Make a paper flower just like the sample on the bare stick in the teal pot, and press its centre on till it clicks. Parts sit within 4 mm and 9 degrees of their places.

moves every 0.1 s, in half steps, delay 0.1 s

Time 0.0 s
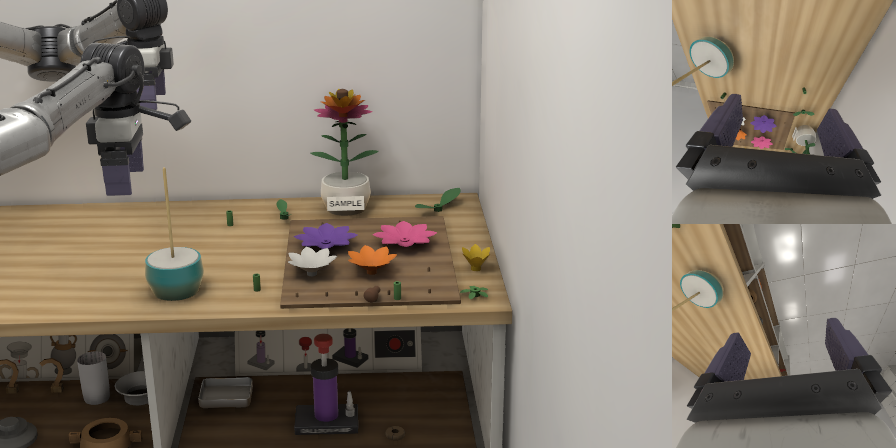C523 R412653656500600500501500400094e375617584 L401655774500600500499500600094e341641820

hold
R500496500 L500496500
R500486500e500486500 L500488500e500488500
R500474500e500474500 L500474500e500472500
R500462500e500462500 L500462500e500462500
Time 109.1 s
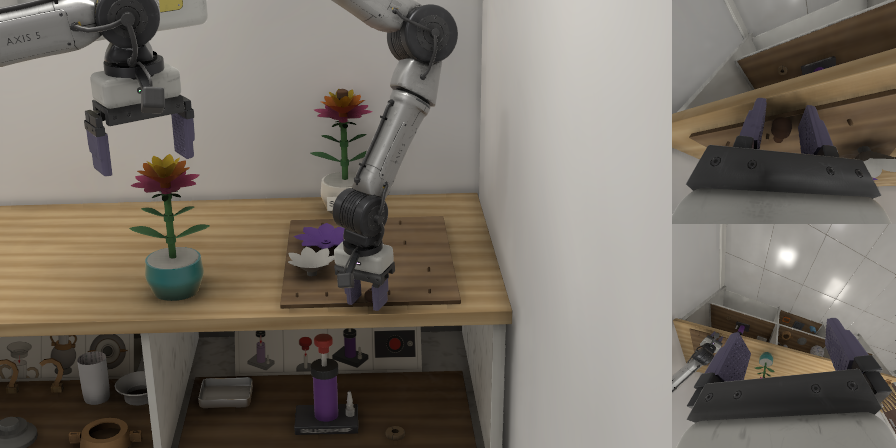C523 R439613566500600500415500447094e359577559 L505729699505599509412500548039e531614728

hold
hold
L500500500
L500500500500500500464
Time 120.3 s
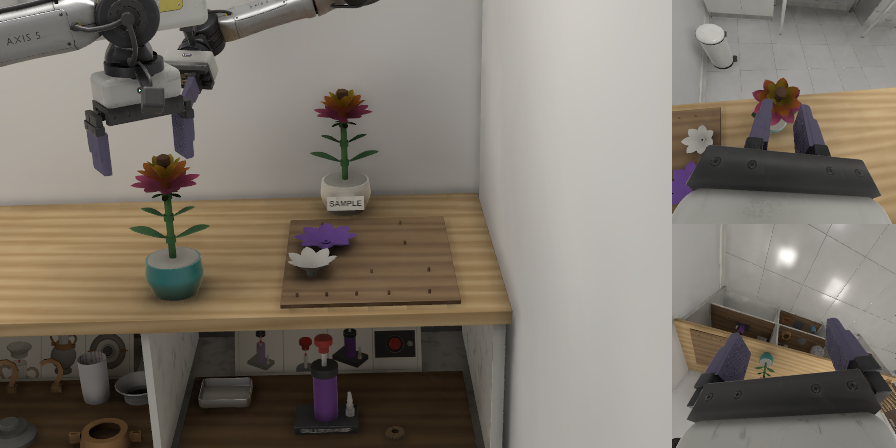C523 R439613566500600500415500447094e359577559 L419646740479550416403500524029e506597785

hold
hold
hold
hold
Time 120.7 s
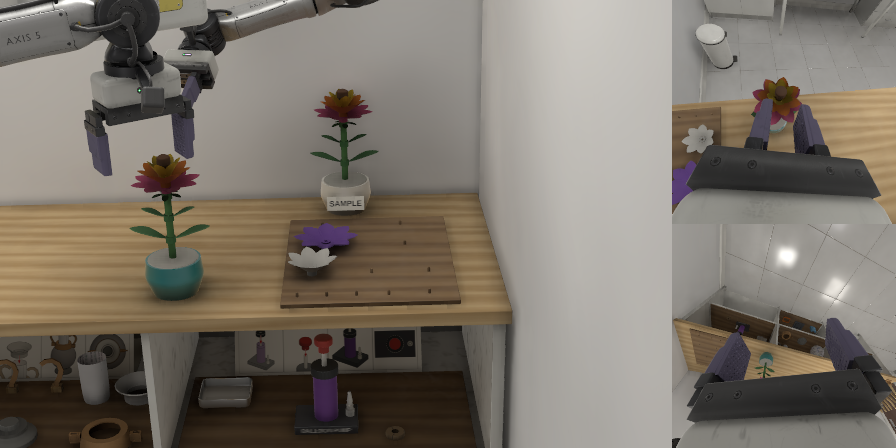C523 R439613566500600500415500447094e359577559 L419646741479550416403500524029e506597785

hold
hold
hold
hold
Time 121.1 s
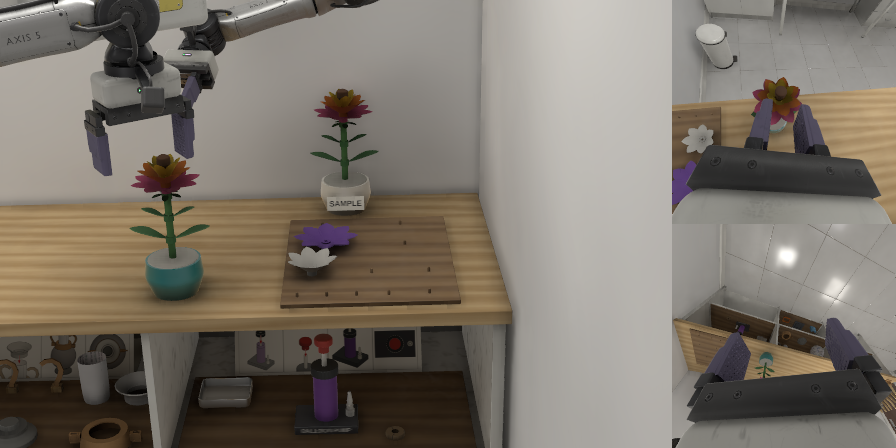C523 R439613566500600500415500447094e359577559 L419646741479550416403500524029e506597785

done
